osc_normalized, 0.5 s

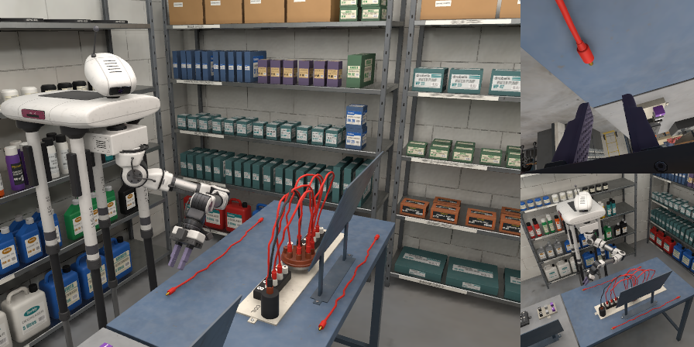R 639 -253 104, -2 -66 -75, 99 -9 5, 32. Base. Camera 1479 -1237 835, -45 84 -31, 88 47 -1

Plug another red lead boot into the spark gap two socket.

[-0.076, 0.034, -0.315, -0.072, 0.069, 0.068, 0.41, 0.000, 0.000, 0.000]
